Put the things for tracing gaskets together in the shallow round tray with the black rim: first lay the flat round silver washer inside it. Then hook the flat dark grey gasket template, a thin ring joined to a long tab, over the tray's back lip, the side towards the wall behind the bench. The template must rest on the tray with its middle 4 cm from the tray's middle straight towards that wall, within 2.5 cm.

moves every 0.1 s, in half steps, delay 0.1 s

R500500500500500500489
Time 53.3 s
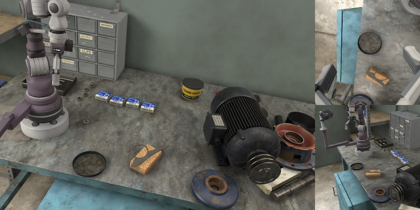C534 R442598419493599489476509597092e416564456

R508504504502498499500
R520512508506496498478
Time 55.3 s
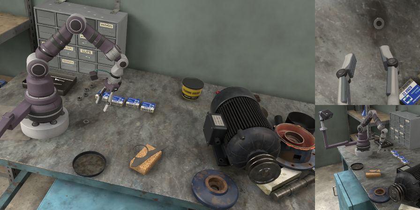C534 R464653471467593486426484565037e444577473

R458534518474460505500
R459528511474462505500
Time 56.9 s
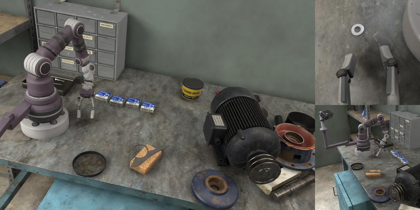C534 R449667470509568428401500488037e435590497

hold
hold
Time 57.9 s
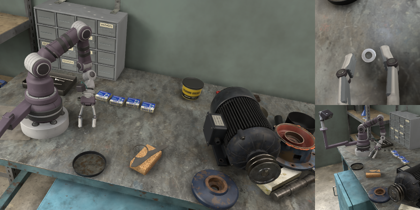C534 R454667456509569428401500487037e443590490

hold
hold
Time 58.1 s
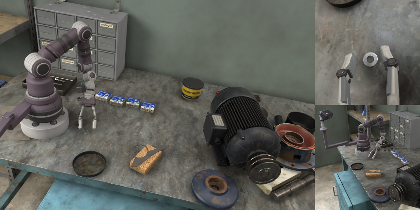C534 R454667456509568428401500487037e444590490

hold
R500502500
R499504498
R499508498
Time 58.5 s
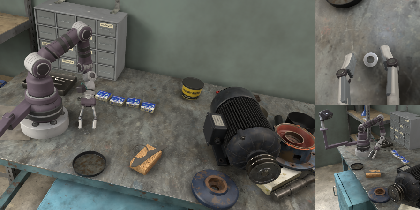C534 R454667456510568428401500487037e444590490

R500510500
R500510500
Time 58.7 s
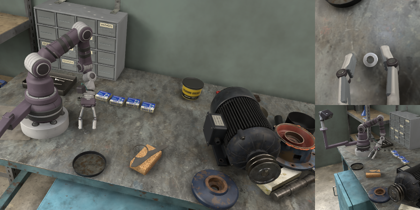C534 R454668455509568428401500487037e444591490

R500510500
R500510500
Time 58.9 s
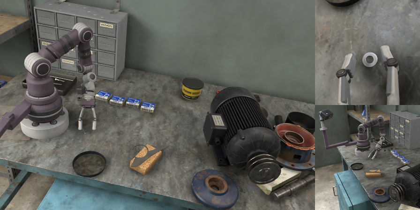C534 R454669456509568428401500487037e444591490

R500512500
R500512500
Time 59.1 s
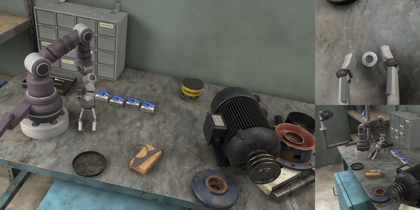C534 R454670455510568428401500487037e445592491

R500512500
hold
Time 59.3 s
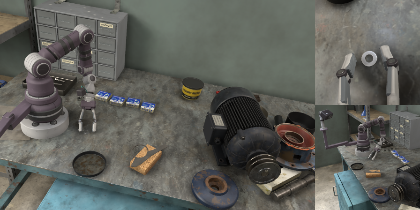C534 R454671455510568428401500487037e445593491

R500500500
hold
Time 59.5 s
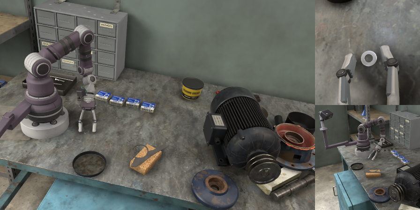C534 R454671455509568428401500487037e445593491

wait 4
R500500500500500500490
R500500500500500500463
hold
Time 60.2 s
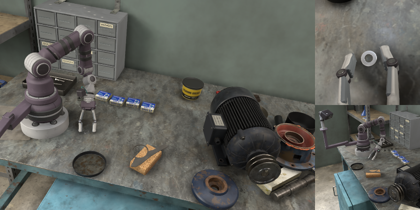C534 R454671455509568428401500487036e445593491

hold
hold
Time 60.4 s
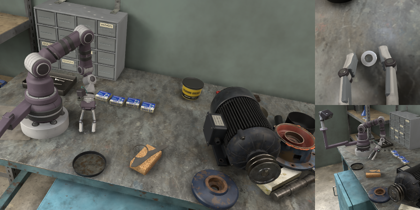C534 R454671455509568428401500487025e445593491

hold
hold
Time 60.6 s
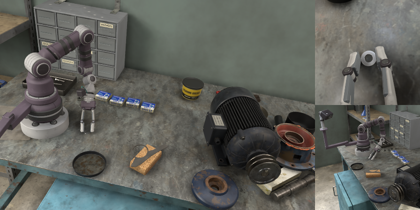C534 R454671456509568428401500487022e445593491

hold
hold
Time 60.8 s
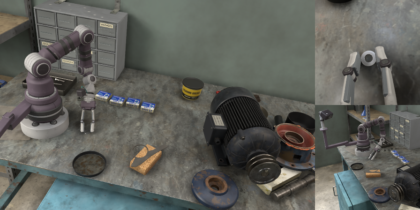C534 R454671456509568428401500487022e445593491

R500498500
R502492499
R501482497
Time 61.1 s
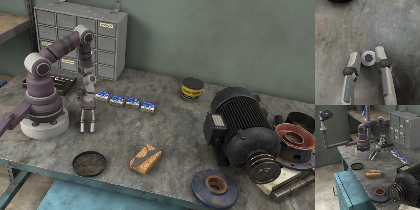C534 R454670456510568428401500487022e445593491

R500470496
R500468494
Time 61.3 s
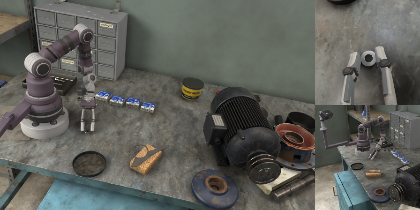C534 R454668455509568428401500487022e444591490

R502472493
R500482496
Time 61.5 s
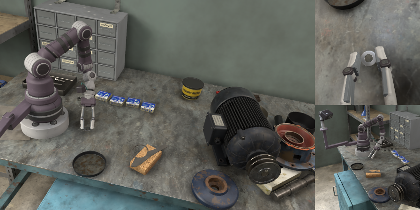C534 R454666455509569428401500487022e443588489

hold
R500498500
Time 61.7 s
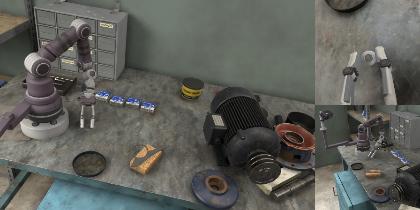C534 R454664454509568428401500487022e443587488

hold
hold
R505500485
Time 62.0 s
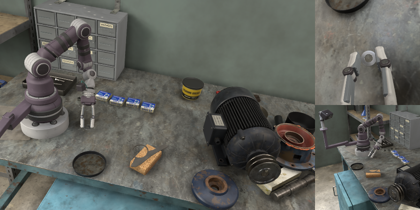C534 R454664454509568428401500487022e443587488

R509500467
R518500438
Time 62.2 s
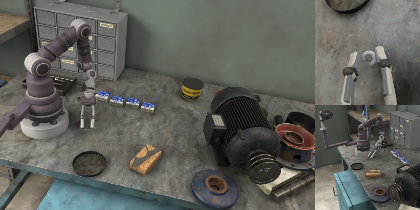C534 R455665452509568428401500487022e444587488

R522500415
R529498393
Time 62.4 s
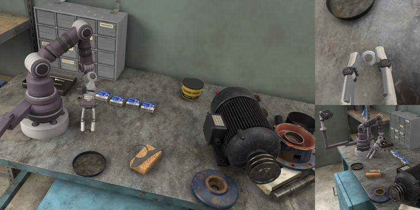C534 R457665446509569428401500487022e446587485

R530498380497498499500
R534498372
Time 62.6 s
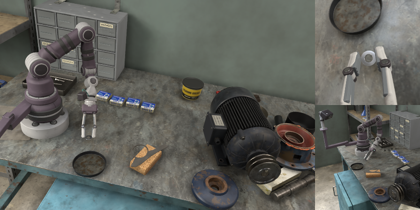C534 R460665436509569428401500487022e450588480

R534500372
R530506385
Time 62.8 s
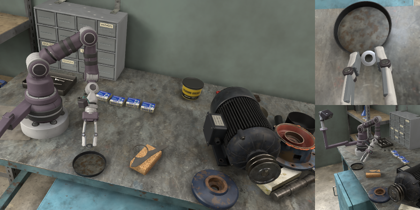C534 R463665425510568428401500487022e453589474

R524514404
R516524439
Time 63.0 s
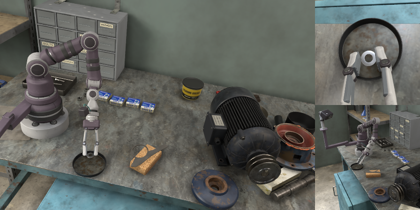C534 R465666416510568428401500487022e456591468

R510528469
R505522490
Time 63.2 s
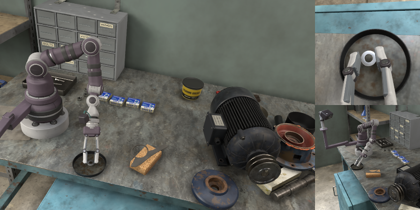C534 R466668413510568427401500486022e458593466

R501512497
hold
